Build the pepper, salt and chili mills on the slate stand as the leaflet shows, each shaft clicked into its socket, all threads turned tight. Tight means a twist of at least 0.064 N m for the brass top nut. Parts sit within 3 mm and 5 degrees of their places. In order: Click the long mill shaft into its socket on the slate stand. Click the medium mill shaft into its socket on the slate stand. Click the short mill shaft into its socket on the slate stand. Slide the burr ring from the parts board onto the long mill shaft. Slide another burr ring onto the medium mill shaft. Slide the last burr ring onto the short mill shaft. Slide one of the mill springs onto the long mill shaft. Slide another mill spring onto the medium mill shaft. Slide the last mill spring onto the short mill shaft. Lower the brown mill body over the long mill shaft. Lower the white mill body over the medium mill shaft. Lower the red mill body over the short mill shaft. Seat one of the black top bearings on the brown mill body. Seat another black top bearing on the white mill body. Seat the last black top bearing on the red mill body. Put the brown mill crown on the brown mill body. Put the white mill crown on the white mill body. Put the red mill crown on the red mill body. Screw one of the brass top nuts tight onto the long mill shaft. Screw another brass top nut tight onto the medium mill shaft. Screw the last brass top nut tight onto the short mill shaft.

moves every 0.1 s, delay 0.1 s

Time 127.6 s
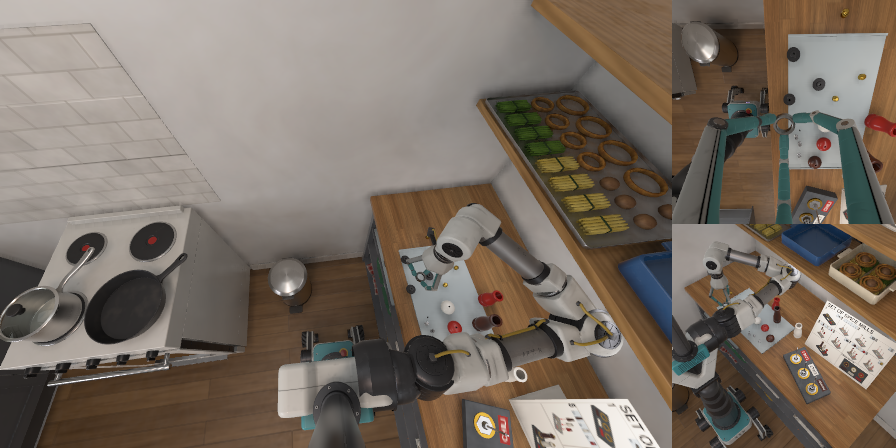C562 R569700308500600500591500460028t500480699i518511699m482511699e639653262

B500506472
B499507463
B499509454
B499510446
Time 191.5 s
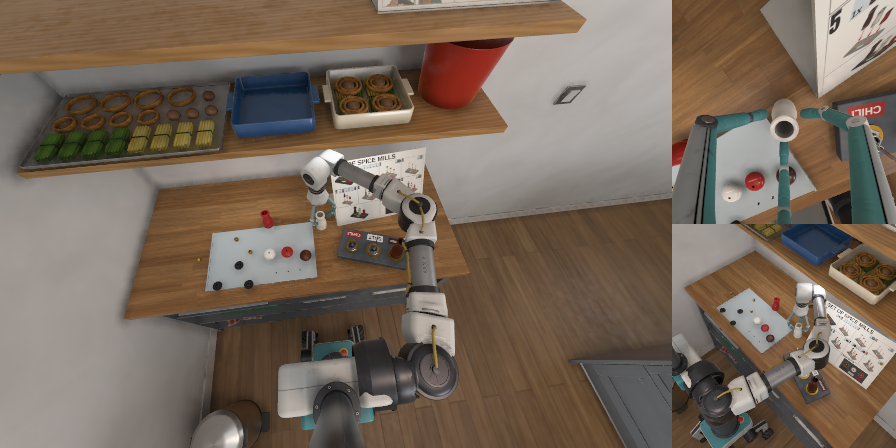C562 R481731385500600500559500419056t500466699i530517699m470517700e556651338

Rt500504500i496498500m504498500
Rt500504500i496498500m504498500
Rt500504500i496498500m504497500
Rt500504500i496498500m504497500
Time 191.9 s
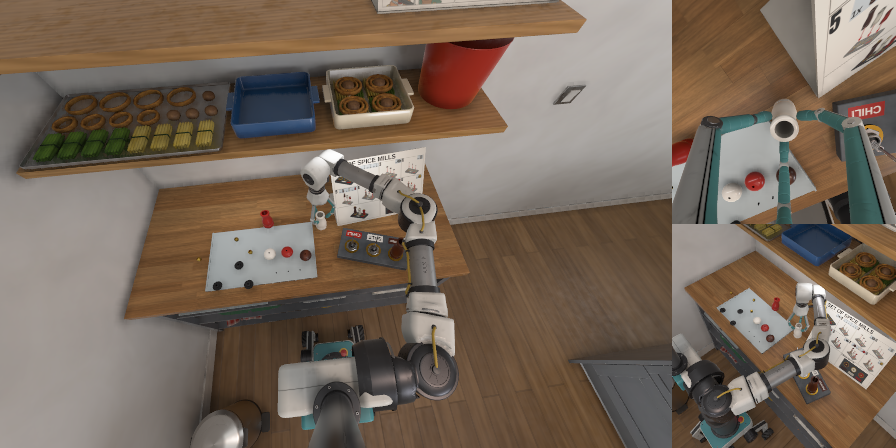C562 R481731385500600500559500419043t500473699i525514699m477514699e556651338

Rt500504500i496498500m504498500
Rt500504500i496498500m504498500
Rt500502499i497498499m503498499
Rt500508497i489493496m511493496
Rt500514495i482489493m518489493
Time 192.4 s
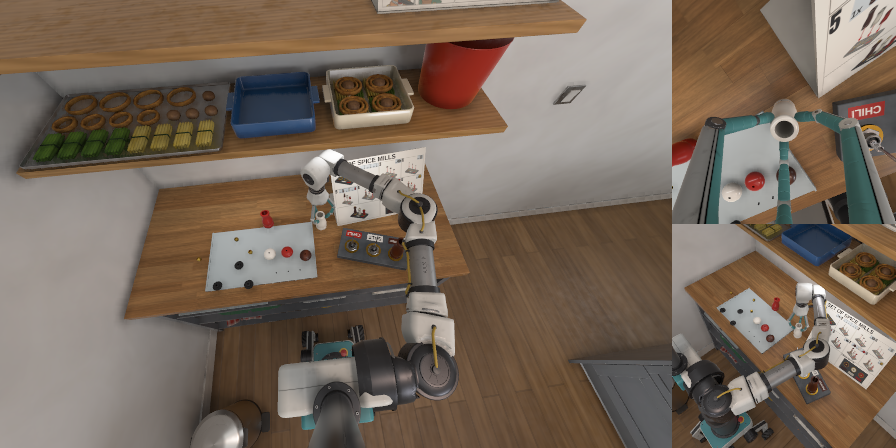C562 R481731385500600500559500419035t500476699i521513700m480512700e556651338

Rt500516495i479488492m521488492
Ri480488493
hold
hold
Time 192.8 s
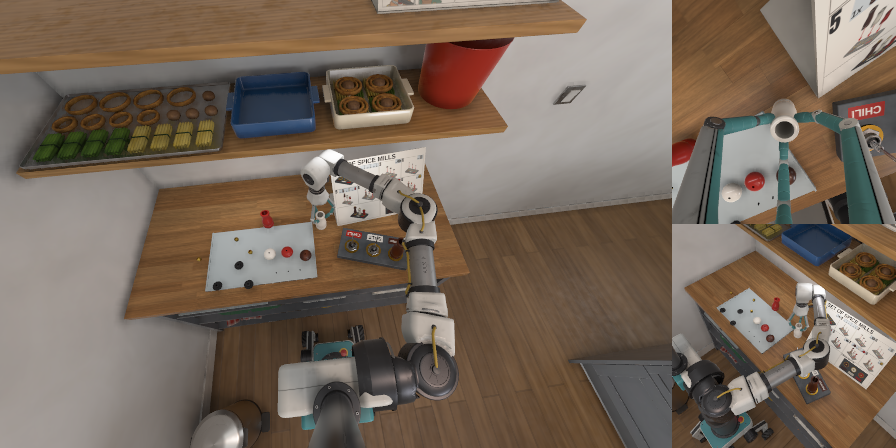C562 R481731385500600500559500419032t500478698i520512699m481510699e556651338

R500491498
R500485495500499500500
R502482484500498500500
R504486470500497500500e518488497
R508489454500496500500e528488495
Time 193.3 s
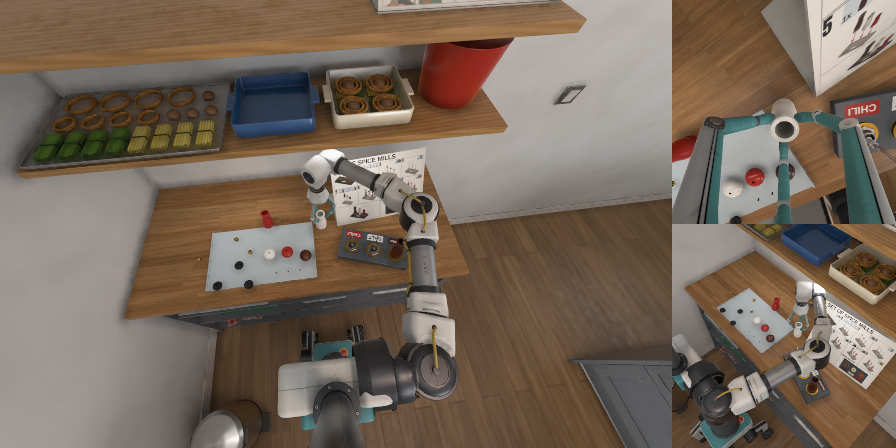C562 R481728384500600500560500420032t500478698i520512699m481510699e557649338

R512489443500495500500
R515486437500494500500
R518481436499494500500
R521471441499494500500t500514496i481487493m521490493
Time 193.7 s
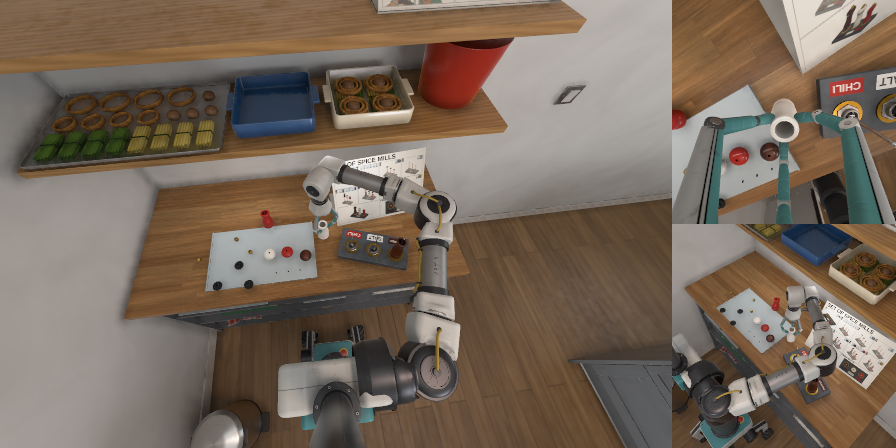C562 R484724367500600501564501423032t500478698i520512699m481510699e568645336

R524462448499494499500
R527452460499493499500
R529446470499493499500
R532442481499493499500
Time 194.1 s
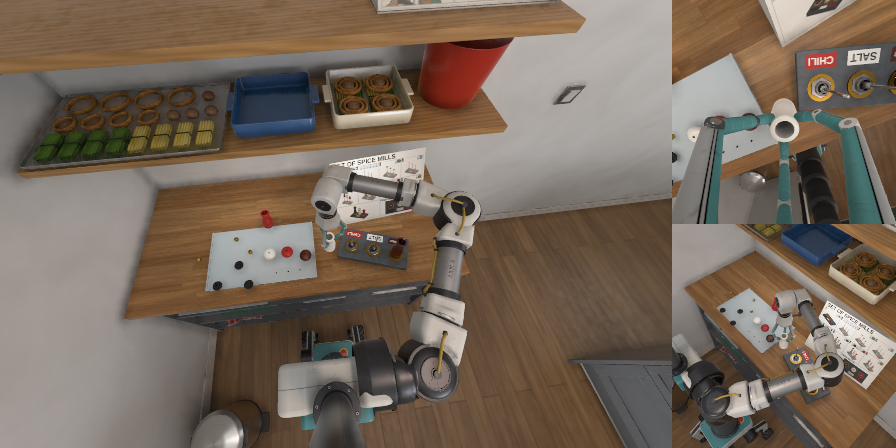C562 R491715351499600501569501427032t500478698i520512699m482511699e579639331

R536442488499493500500
R541444495499493500500i480488493m519488493
R546449499499493499500e537485475
R552457504500493499500e539488472
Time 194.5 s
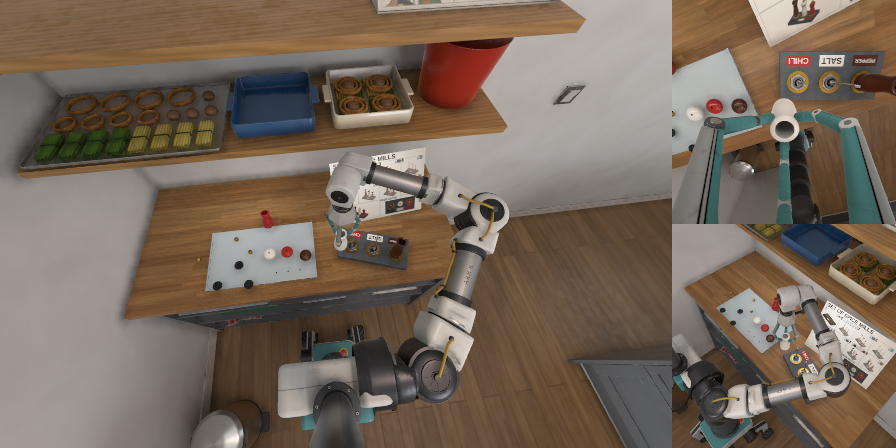C562 R504694344499600500575501434032t500478698i520512699m482511699e591632325

R557466507500493499500
R560477510500494499500
R559487512500494499500
R549495512
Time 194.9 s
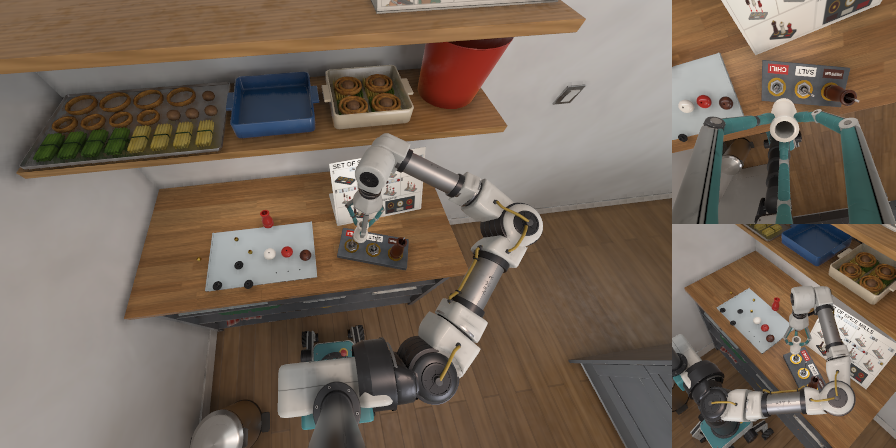C562 R520682346499600500580501440032t500478698i520512699m482511699e604629315

R536500510500497499500
R519503506
R507504502
R500505500
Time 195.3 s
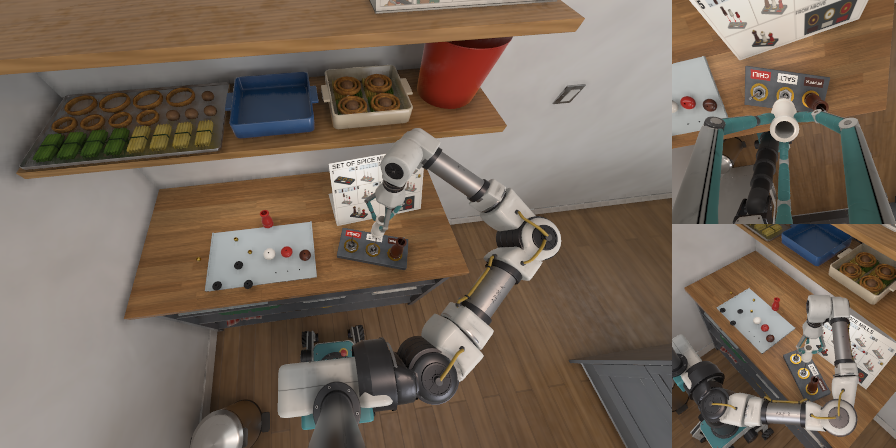C562 R536681350500600500583500444032t500478698i520512699m482511699e611632309

R498504499
R499503499
R499502499
hold
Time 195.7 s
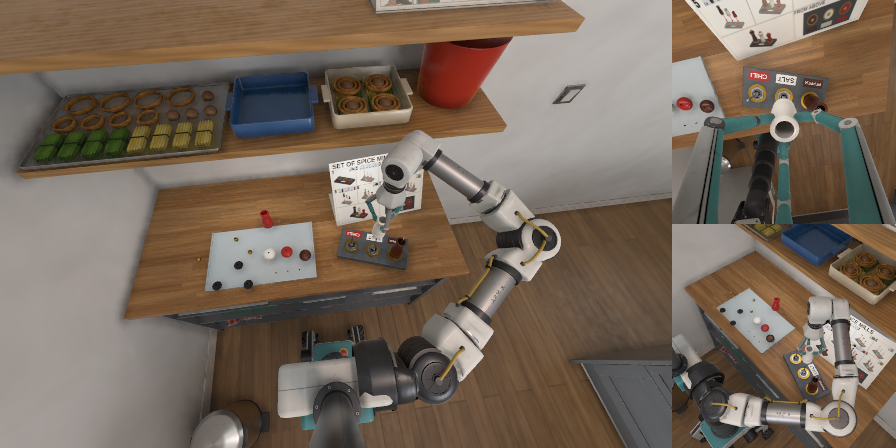C562 R537683351500600500583500444032t500478698i520512699m482511699e611633309

R499500498
hold
hold
hold
R498504499499499500500
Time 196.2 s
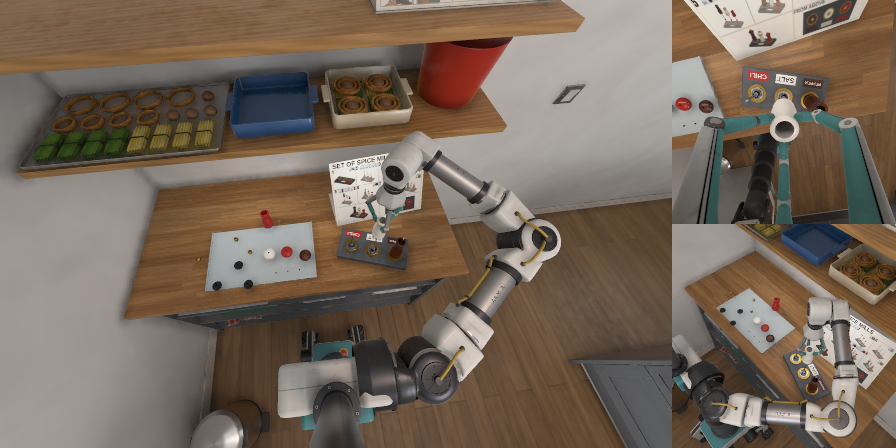C562 R537684351500600500583500444032t500478698i520512699m482511699e612633309

R497511499
R498522499498500499500
R498531499
R499542498e508517497
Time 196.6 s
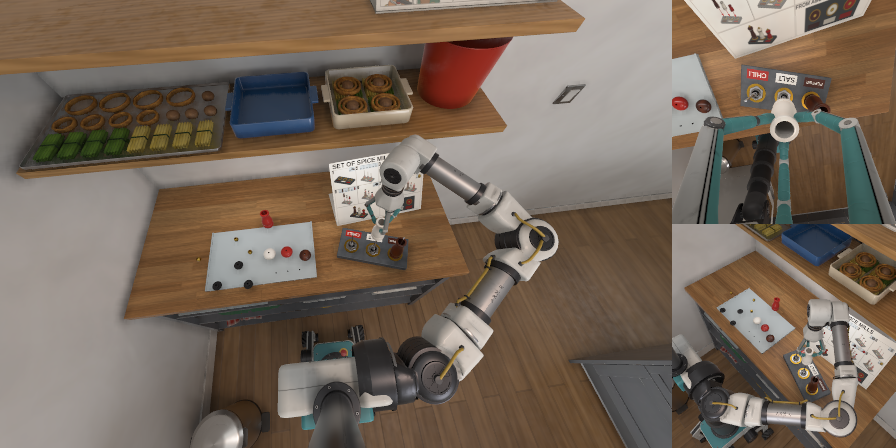C562 R537688351501600498583498444032t500478698i520512699m482511699e612635309

R499551498e509519496
R499557498e509521496
R499558499
R499552499
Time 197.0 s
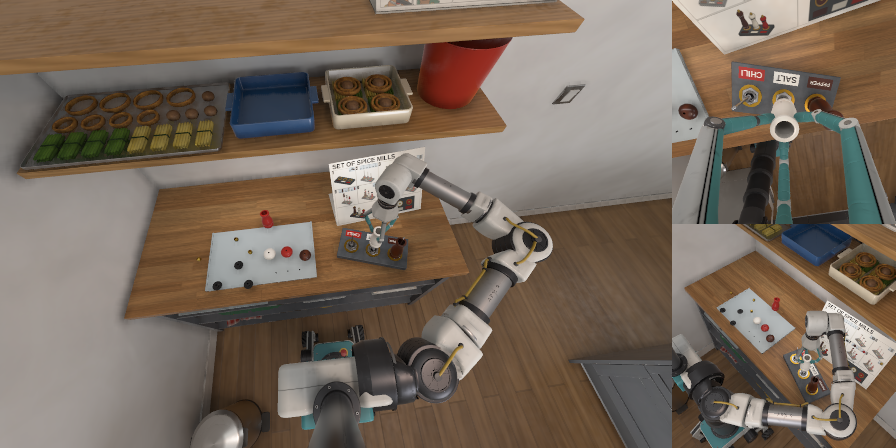C562 R537706351501600498583498444032t500478698i520512699m482511699e613641309

R499543499
R499530498501500501500
R499519499
R499509499
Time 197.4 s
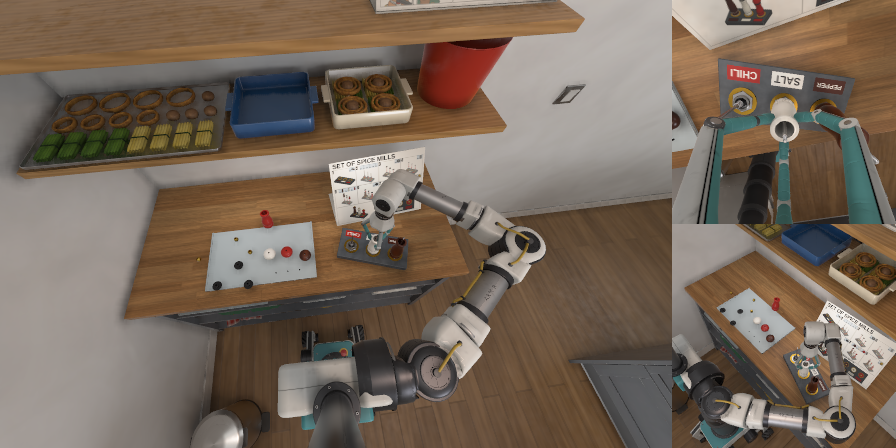C562 R537720350501600498583498444032t500478698i520512699m482511699e614647309

hold
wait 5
Rt500507499i489494497m510494497
R499499499500501500500t500499500i500500501m500500501
Ri501500500m499501500
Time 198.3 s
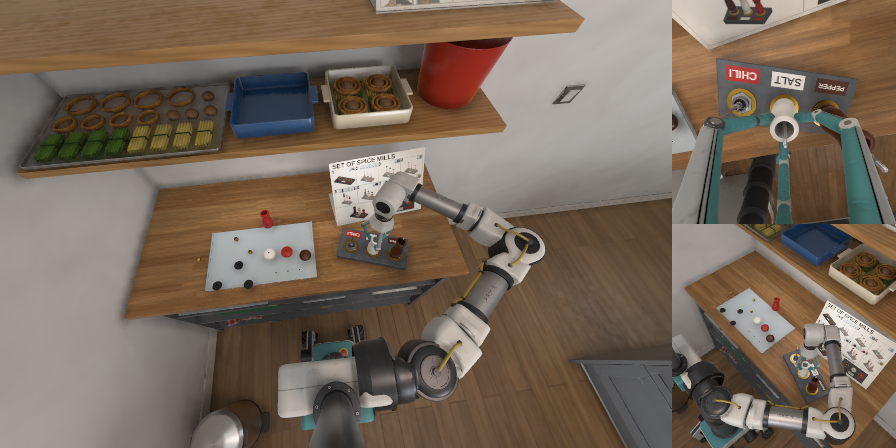C562 R537722351500600499583499444033t500477699i520512699m481511699e615648309

R499498499500500500500t500499500i501501500m499501500
R499487499t500499499i502501499m499501499
R499472499t500498500m498501500
R498455500t500492500i506503500m493504500
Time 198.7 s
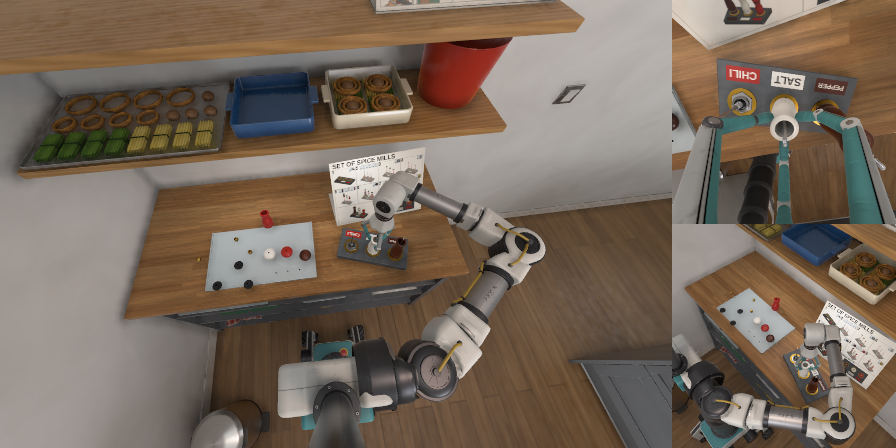C562 R537721350500600498583499444038t500475698i523514699m479512699e614648309

R497446501t500493501m493504500e496478500
R492451505499499500500
R487464508m498501500
R482487511
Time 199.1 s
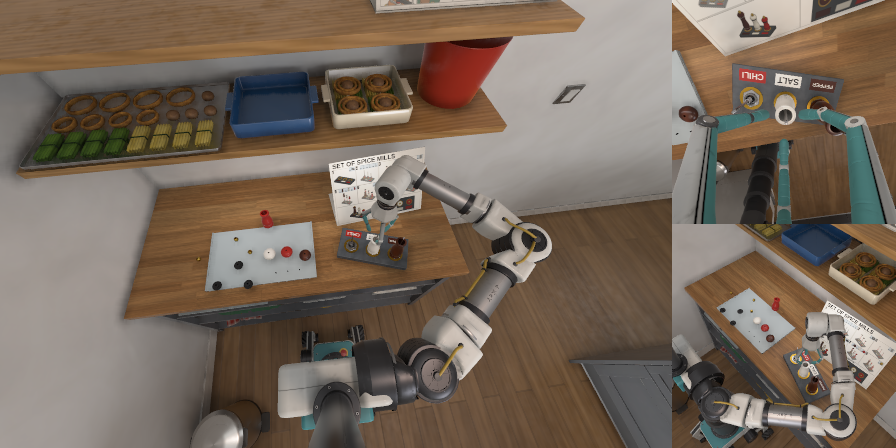C562 R536704352500600498583499444052t500468699i528516699m472516699e613641310

R477507512499500500500
R474528513
R473543516499500501500
R477548521499500501500
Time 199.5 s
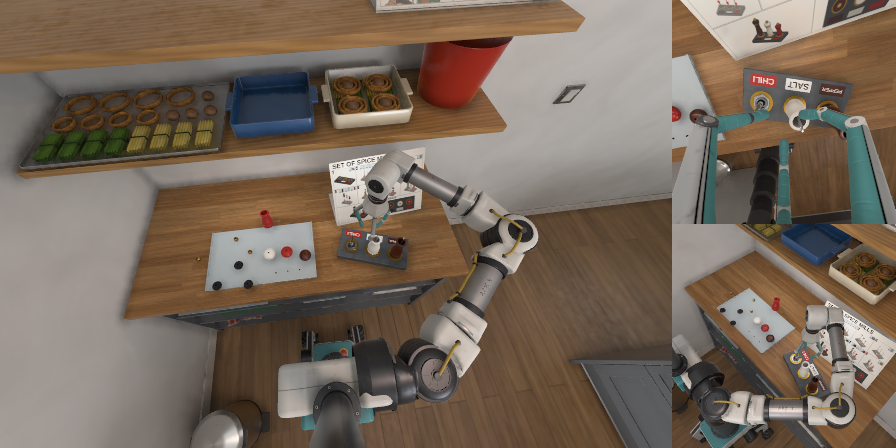C562 R529707356500600497583498444052t500468699i528516699m472516699e607641315

R485544528
R498533538
R510522547500500501500
R521511552500500501500e492506506
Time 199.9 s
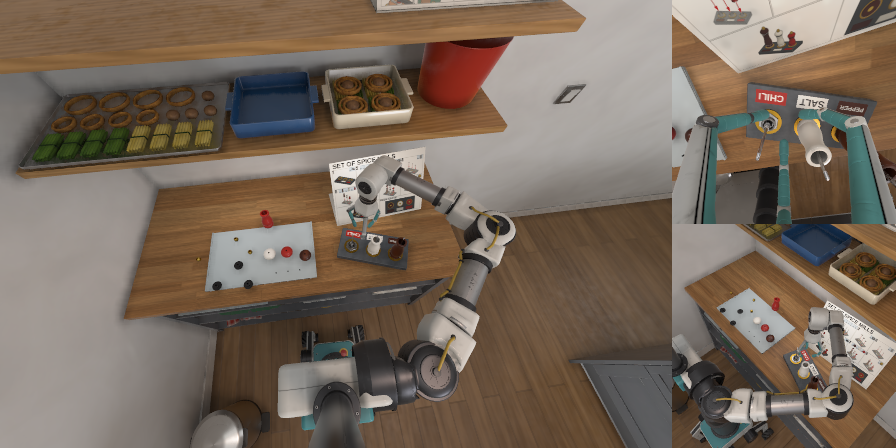C562 R525722366499600495583498444052t500468699i528516699m472516699e600647321

R527505552e490502507
R526500542500500500500
R520499530
R512499516
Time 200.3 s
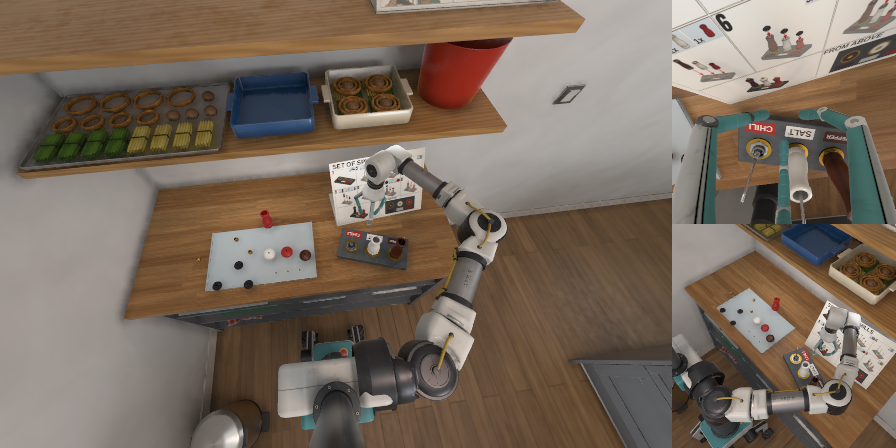C562 R533725383498600494583498444052t500468699i528516699m472516699e597649323

hold
R501498501
hold
hold
